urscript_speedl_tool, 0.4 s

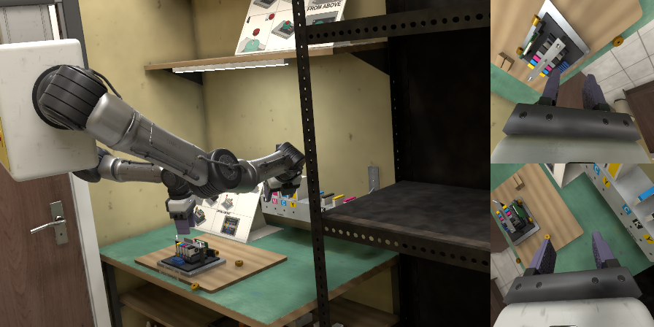R 57 432 1670, -19 71 68, 96 0 28, 62. L -236 510 1667, 2 99 13, -24 13 -96, 39. Base. Camera 678, -2 20 98, 99 10 0

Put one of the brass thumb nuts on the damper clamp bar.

speedl(in_tool([0.000, 0.000, 0.000, 0.00, 0.00, 0.00]), a=5) # right
rq_move(87) # right
speedl(in_tool([0.042, 0.124, 0.080, 0.10, 0.35, -1.05]), a=5) # left
rq_move(149) # left
set_base([0.000, 0.000, 0.000])
